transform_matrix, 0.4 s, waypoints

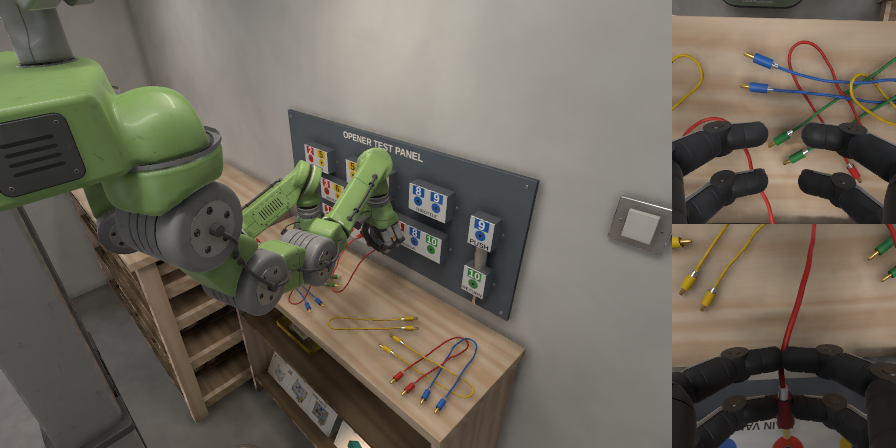R 624 -34 174, 12 -1 -99, 4 100 0, 0, tips 18 -7 130, 18 6 130, -18 11 129, -18 -11 130. L 491 111 131, 0 0 -100, 0 100 0, 21, tips 19 18 130, 18 -18 131, -18 -18 131, -18 18 131. Base. Camera -50 -664 805, 54 67 -51, 75 -66 -6
right matrix: -0.992 0.040 0.118 0.624 0.039 0.999 -0.010 -0.034 -0.118 -0.005 -0.993 0.174; gripper: 0.000; thumb: 0.018 -0.007 0.130; index: 0.018 0.006 0.130; middle: -0.018 0.011 0.129; ring: -0.018 -0.011 0.130
left matrix: -1.000 0.001 -0.001 0.491 0.001 1.000 0.005 0.111 0.001 0.005 -1.000 0.131; gripper: 0.021; thumb: 0.019 0.018 0.130; index: 0.018 -0.018 0.131; middle: -0.018 -0.018 0.131; ring: -0.018 0.018 0.131
base: 0.000 0.000 0.000

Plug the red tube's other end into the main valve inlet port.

right matrix: -0.992 0.034 0.119 0.643 0.033 0.999 -0.009 -0.034 -0.119 -0.005 -0.993 0.175; thumb: 0.018 0.003 0.124; index: 0.018 -0.009 0.120; middle: -0.018 -0.002 0.121; ring: -0.018 0.004 0.122
left matrix: -1.000 0.001 -0.002 0.491 0.001 1.000 0.004 0.111 0.002 0.004 -1.000 0.130; gripper: 0.020; middle: -0.018 -0.019 0.131; ring: -0.018 0.019 0.131
